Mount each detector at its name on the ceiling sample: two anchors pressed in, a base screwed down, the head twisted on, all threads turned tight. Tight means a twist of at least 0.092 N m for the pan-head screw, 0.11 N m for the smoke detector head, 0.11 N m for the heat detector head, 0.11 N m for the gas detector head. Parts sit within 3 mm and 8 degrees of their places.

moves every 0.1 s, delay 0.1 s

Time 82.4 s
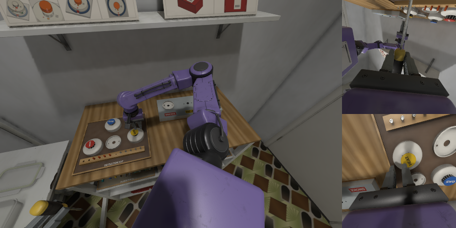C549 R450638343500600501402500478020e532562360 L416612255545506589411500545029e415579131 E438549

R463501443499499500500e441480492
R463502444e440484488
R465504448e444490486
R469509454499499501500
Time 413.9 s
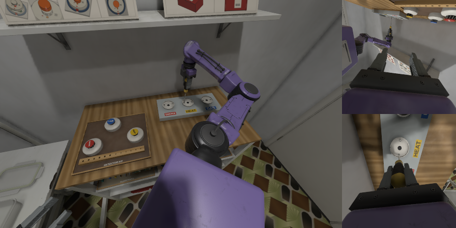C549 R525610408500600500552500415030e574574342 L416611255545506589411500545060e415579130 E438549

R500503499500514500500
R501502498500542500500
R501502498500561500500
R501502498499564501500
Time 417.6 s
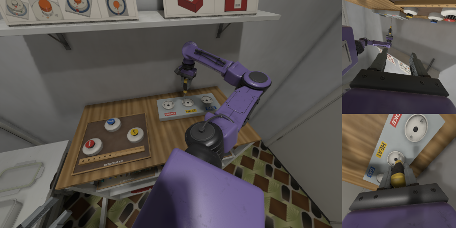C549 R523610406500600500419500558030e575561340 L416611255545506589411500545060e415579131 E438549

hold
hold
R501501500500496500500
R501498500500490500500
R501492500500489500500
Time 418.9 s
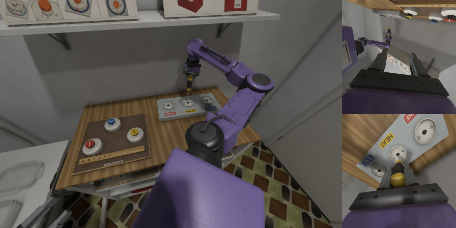C549 R530606407500600500404500529030e577562338 L416611255545506589411500545060e415579131 E438549

R519501503500480499500
R517504503500481499500
R515507502500483499500
R509508501500488500500
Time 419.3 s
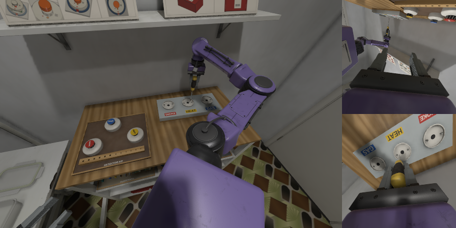C549 R536607409500600500400500505030e578564337 L416611255545506589411500545060e415579131 E438549

R505508500
R501507500
R500507500500503500500
R499505500500519500500e500499500
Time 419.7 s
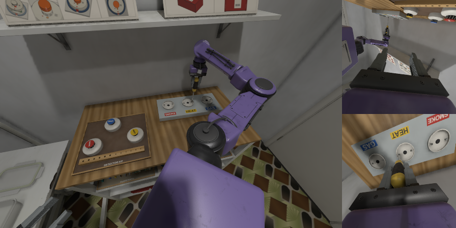C549 R539610409500600500400500494030e579565336 L416611255545506589411500545060e415579130 E438549

R499503500500538500500e499495501
R498503501500553500500
R498503501499556500500
R499502501500541500500
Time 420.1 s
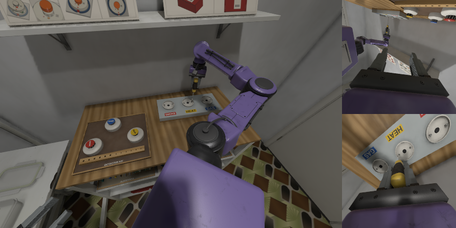C549 R538611409500600500404500527030e579564336 L416611255545506589411500545060e415579131 E438549

R499502500500523500500
hold
hold
R500502501
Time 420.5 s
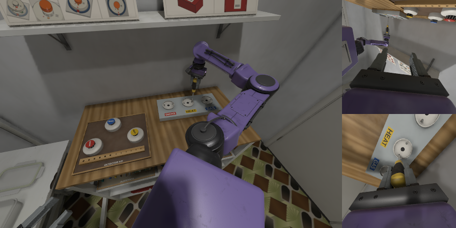C549 R538611409500600501418500558030e579562336 L416611255545506589411500545060e415579131 E438549

hold
R500501500500499500500
R500500500500492500500
R500496500500489500500
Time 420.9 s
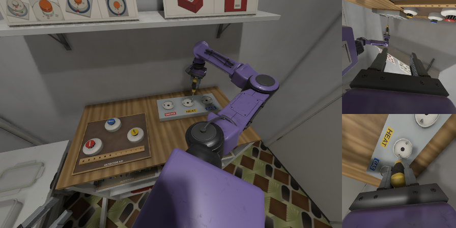C549 R538611409500600500418500557030e579562336 L416611255545506589411500545060e415579131 E438549

R500488500
R493484498500492500500
R479487494500490500500
R465493489500485500500
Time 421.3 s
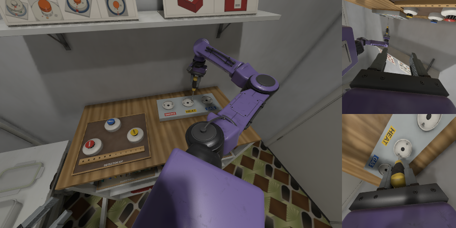C549 R537607409500600500412500548030e579562336 L416611255545506589411500545060e414579130 E438549

R456497487500482500500
R453498486500480500500
R451498486500479500500
R451499486500479500500
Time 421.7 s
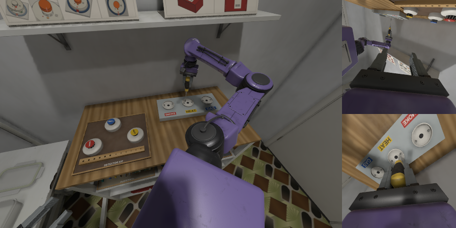C549 R523606405500600500404500529030e576562339 L416611255545506589411501545060e415579131 E438549

R450499485500479500500
R453499486500480500500
R456498487500482500500
R467498491500475500500
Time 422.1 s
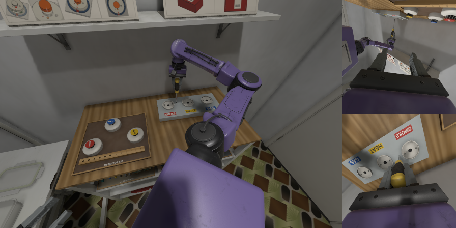C549 R507606400500600500400500505030e570564344 L416611255545506589411500545060e415579131 E438549

R481499494499460500500
R494500498499445500500
R501500500500436500500
R503500501500434500500
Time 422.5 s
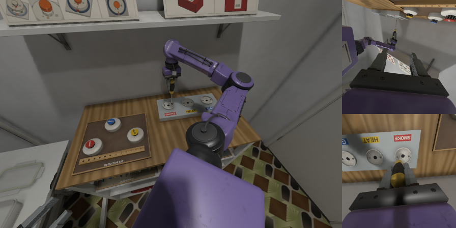C549 R501606398500600500409500459030e566566348 L416611255545506589411501545060e415579131 E438549

R502500502500433500500
R501500502500433500500
R501500502500433500500
R501500502500433500500
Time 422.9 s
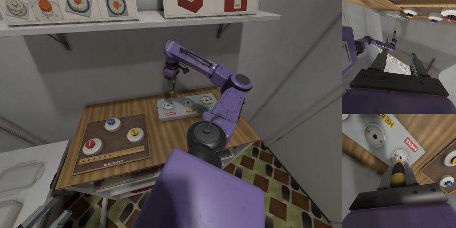C549 R501606398500600500463500407030e566568348 L416611255545506589411500545060e415579131 E438549

R500501502500433500500
R500501502500433500500
R499500502501433500500
R499500502501433500500
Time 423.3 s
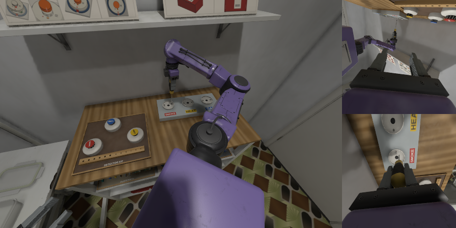C549 R501606399500600500539500408030e565570349 L416611255545506589411500545060e415579131 E438549

R498500501500433500500
R498500501500433500500
R498500501500433500500
R497500500500432500500
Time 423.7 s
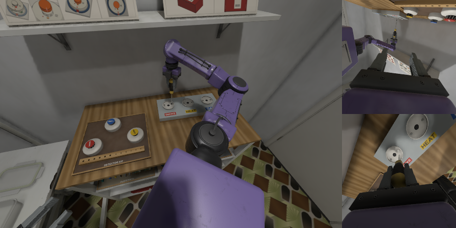C549 R500606400500600500592500462030e564572349 L416611255545506589411500545060e415579131 E438549

R498500500500432500500
R498500499500444500500
R499500500500465500500
hold
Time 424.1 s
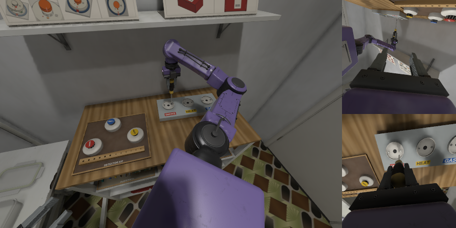C549 R500606400500600500595500532030e564573350 L416611255545506589411500545060e415579131 E438549

hold
R500499499
hold
R501499501
R504500508
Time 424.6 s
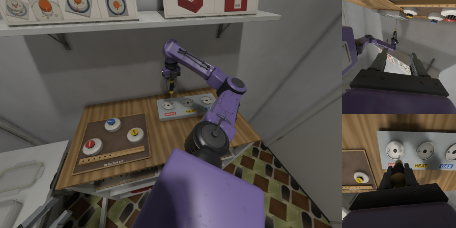C549 R500606400500600500592500539030e564573350 L416611255545506589411500545060e415579131 E438549

R506502514
R506504513
R504505508
R502506503
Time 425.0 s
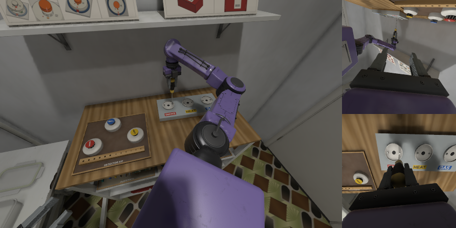C549 R501607403500600500592500539030e563573350 L416611255545506589411500545060e415579131 E438549

R500506500500503500500
R500504499500523500500
R501503500500545500500
R502503500500563500500
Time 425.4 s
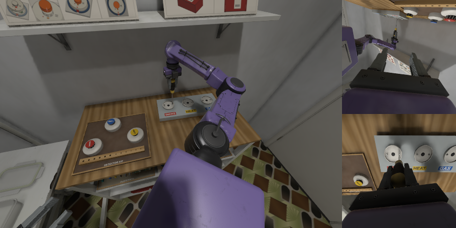C549 R501609404500600500594500534030e563573350 L416611255545506589411500545060e415579131 E438549

R503503500499570501500e504494498 Le500501500
R503502499499572501500
R503502498500572500500
R502502498500572500500
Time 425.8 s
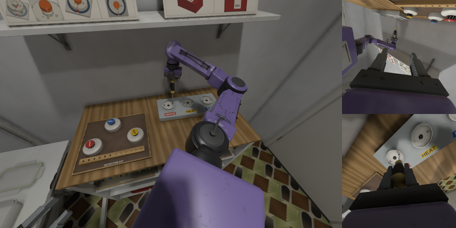C549 R502609404500600500592500461030e564572350 L416611255545506589411501545060e415579131 E438549

R501502498499572500500
R501503498499572500500
R500503498499572500500
R500503498499571500500
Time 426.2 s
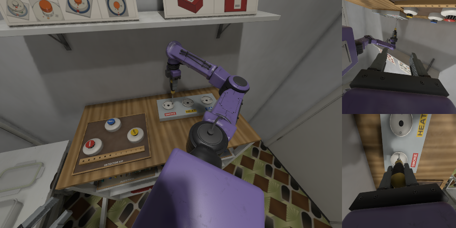C549 R503609403500600501533501406030e565571349 L416611255545506589411501545060e415579131 E438549

R499503498499571500500
R499503498499572500500
R498503498500572500500
R498503498500572501500
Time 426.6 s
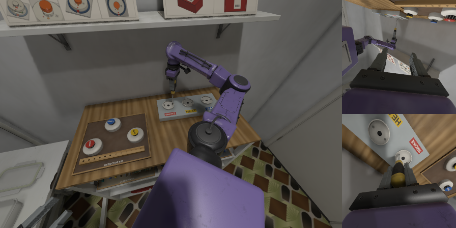C549 R503609403500600500453500412030e565570349 L416611255545506589411500545060e415579131 E438549

R498503499500572501500
R498503500499572501500
R497503500499572501500
R497503501499572500500
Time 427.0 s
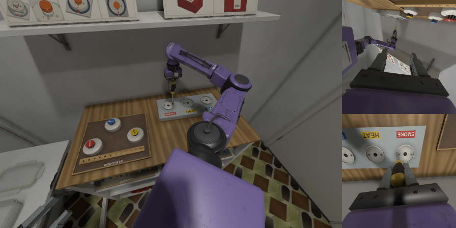C549 R502609402500600501403500475030e566568349 L416611255545506589411500545060e415579131 E438549

R497503501500572500500e498491500
R498503502500572500500
R498503502500568501500
R499503502500549501500
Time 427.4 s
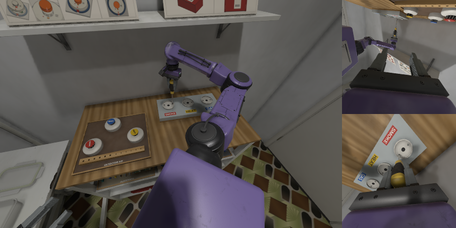C549 R501609402500600500416500554030e565566349 L416611255545506589411500545060e415579131 E438549

hold
R500503501500509500500
hold
hold
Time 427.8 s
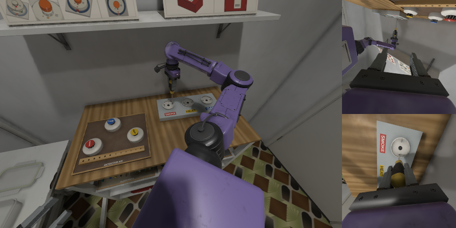C549 R501609402500600500446499584030e565565349 L416611255545506589411500545060e415579131 E438549

hold
R500500500500494500500
R500498500500485500500
R501497499500467500500
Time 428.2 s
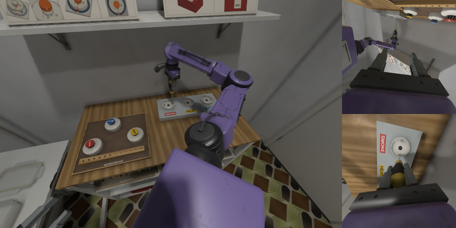C549 R501609402500600501444499583030e565565349 L416611255545506589411500545060e415579131 E438549

R501497499500449500500
R502498498500436500500
R502498498500431500500
R503499499500430499500
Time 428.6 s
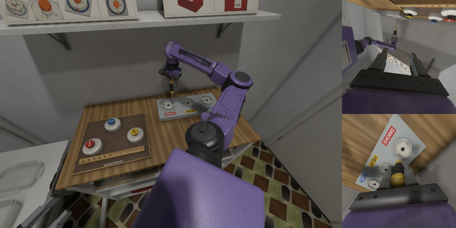C549 R501608402500600500408500540030e565566348 L416611255545506589411500545060e415579130 E438549

R503500500500430500500
R503500501500430500500
R503500501500430500500
R502499501500430499500
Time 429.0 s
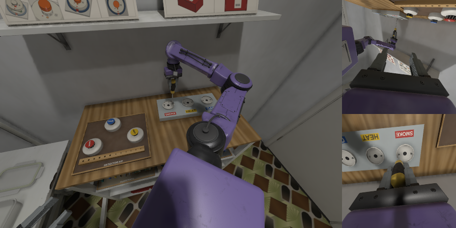C549 R502608402500600500408500461030e566568348 L416611255545506589411501545060e415579130 E438549

R501500502500430499500
R501500502500430500500
R501500502500430500500
R500500502500429500500
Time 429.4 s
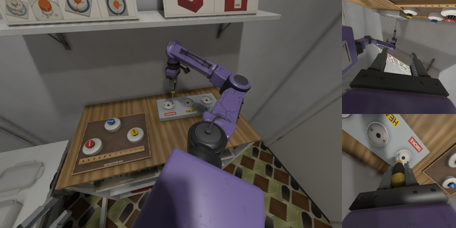C549 R503608402500600500465500406030e565570349 L416611255545506589411501545060e415579130 E438549

R500499502501429500500
R499499502500429500500
R499499502500430500500
R498500502500430500500
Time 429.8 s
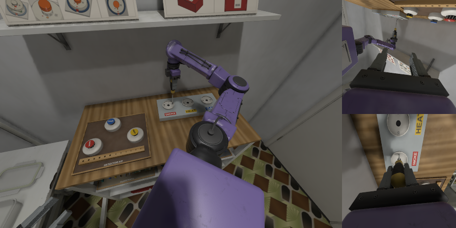C549 R503608403500600500544500410030e565571349 L416611255545506589411500545060e415579130 E438549

R498500502501430500500
R498500501500430500500
R498499501500430500500e499500501
R498499500500429500500
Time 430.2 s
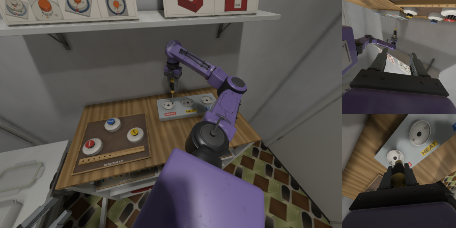C549 R502608404500600500595500470030e564572350 L416611255545506589411500545060e415579130 E438549

R497500500500429500500
R497500499500429500500
R498500498500433500500
R499501498500452501500
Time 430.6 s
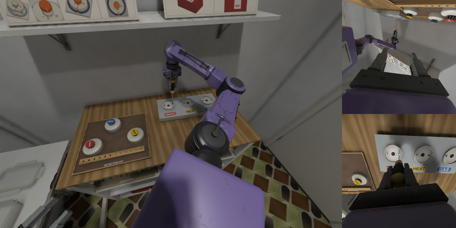C549 R501609404500600500587500549030e563573350 L416611255545506589411500545060e415579131 E438549

R500503499500478501500
R500503500500514500500
R501503501500542500500
R502503501499560500500
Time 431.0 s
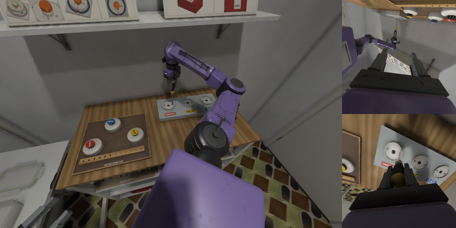C549 R501609404500600501575500566030e563574350 L416611255545506589411500545060e415579131 E438549

R502502501499564500500
R502502501499547500500
R501502500500526500500
hold
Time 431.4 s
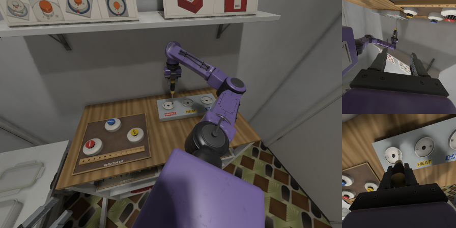C549 R502609404500600500600500508030e563573350 L416611255545506589411500545060e415579131 E438549

R500502500500503500500
hold
hold
R501502500499521500500
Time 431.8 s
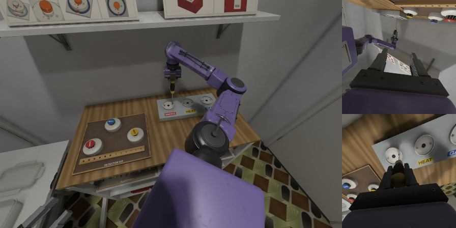C549 R502609404500600500600500504030e563573350 L416611255545506589411500545060e415579131 E438549

R501502500499542500500
R502502499499560500500
R502502499499565500500
R502502498500566500500
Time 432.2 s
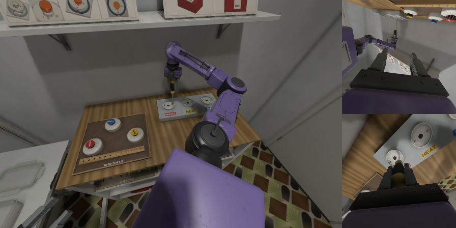C549 R502609404500600500592500460030e564573350 L416611255545506589411500545060e415579131 E438549

R502502498499567501500
R502502498499567501500
R501502498499567501500e503493498 Le500500499
R500502498499566500500
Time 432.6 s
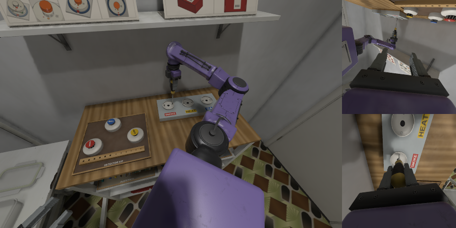C549 R503609403499600500538501408030e565572349 L416611255545506589411500545060e415579131 E438549

R499502497499566500500
R499502497499567500500
R499502498499567500500
R499502498499567500500
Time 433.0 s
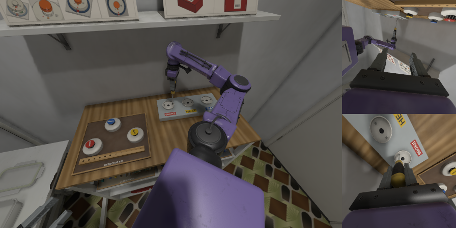C549 R503609403500600501464501407030e566570349 L416611255545506589411500545060e415579131 E438549

R498502498499566500500
R498502498499566500500
R498502499499566501500
R498502500499567501500
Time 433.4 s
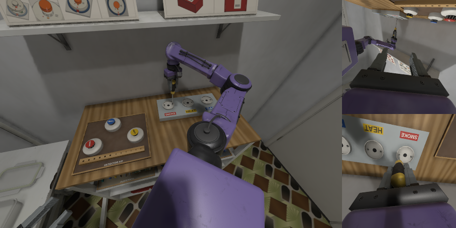C549 R502609402500600500410500457030e566569349 L416611255545506589411500545060e415579131 E438549

R498502500499567501500
R497502500499567500500
R497502501500567500500
R497502501500567500500
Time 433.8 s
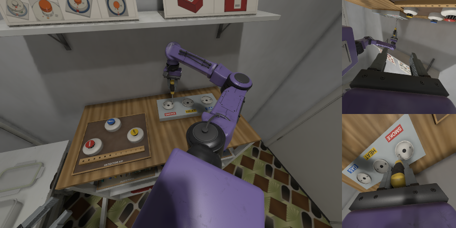C549 R502609402500600500405500531030e565567349 L416611255545506589411500545060e415579131 E438549

R498501502500562500500
R499499501
R500498501499511501500
R501497499500477501500
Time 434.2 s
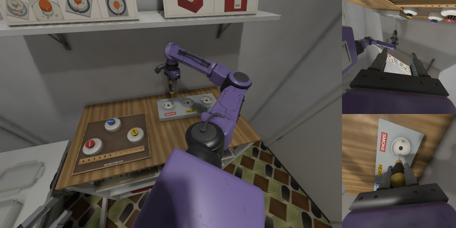C549 R501609402500600500441500581030e565566349 L416611255545506589411501545060e415579131 E438549

R502497498500452500500
R502498498501436500500
R502499499500431500500e501500499
R502500500500430500500
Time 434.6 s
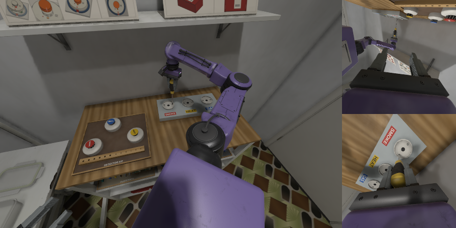C549 R501609402500600500408500540030e565567349 L416611255545506589411500545060e415579131 E438549

R503500500500430500500
R503500500500430500500
R503499500500430500500
R502500501500430499500
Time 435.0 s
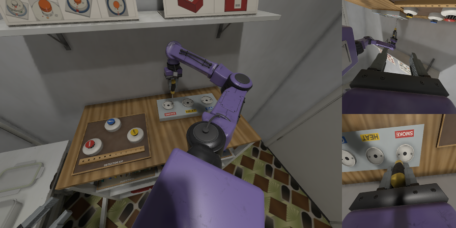C549 R502609402499600500408499461030e566568348 L416611255545506589411500545060e415579130 E438549

R501500502501429499500
R501500502501429500500
R501499502500429500500
R501499502500430500500
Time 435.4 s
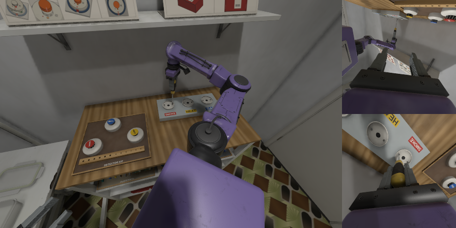C549 R503609402500600500465500406030e566570348 L416611255545506589411501545060e415579130 E438549

R500499503500430500500
R499500503500430500500
R498500502500430500500
R498500502501430500500
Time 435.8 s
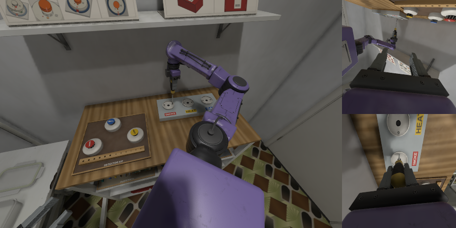C549 R503609403500600500544500410030e565571349 L416611255545506589411500545060e415579131 E438549

R498499501501429500500
R498499501501429500500
R498500500500429500500
R498500500500430500500
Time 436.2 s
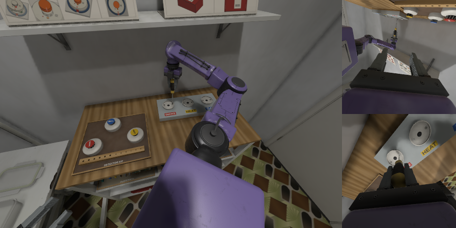C549 R502609404500600500596500471030e564573350 L416611255545506589411500545060e415579131 E438549

R497500499500430500500
R497499499500430500500
R498499498500433500500
R499501499500452500500
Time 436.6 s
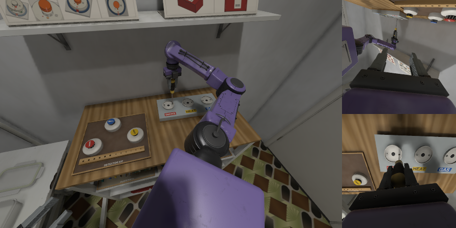C549 R501609404500600500587500549030e563574350 L416611255545506589411500545060e415579130 E438549

R499504499500478500500
R500503500500514500500
R501502501500542500500
R502502501499560501500e503495499
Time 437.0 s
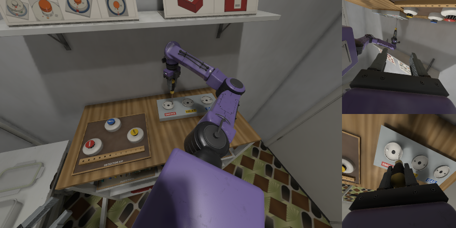C549 R501609404500600501575500566030e563574350 L416611255545506589411500545060e415579131 E438549

R502502501499563501500
R502502500499547500500
R501501500499526500500
hold
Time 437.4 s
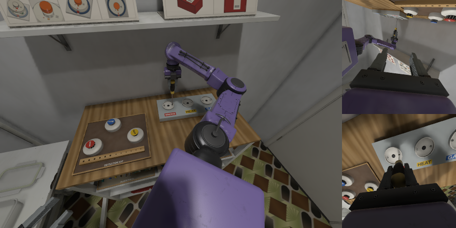C549 R502610404500600501600500508030e563574350 L416612255545506589411500545060e414579131 E438549

hold
hold
hold
R501501499500521500500
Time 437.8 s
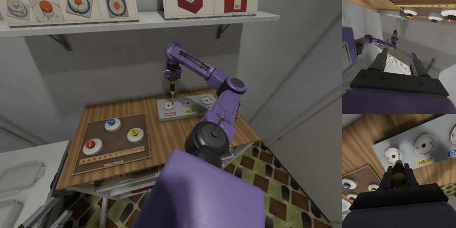C549 R502610404500600500600500504030e564573350 L416612255545506589411500545060e415579131 E438549

R501501499500542500500
R502502499499560500500
R502502499499565500500
R502502499499566501500
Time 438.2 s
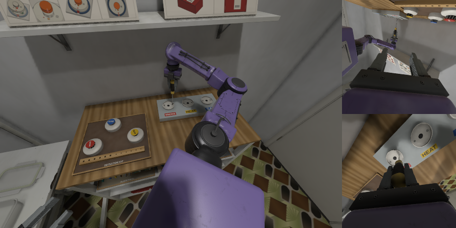C549 R502610404500600501591500459030e564573350 L416612255545506589411500545060e415579131 E438549

R502502498499566500500
R501502498499566500500
R501502498499566500500
R500502498499566500500
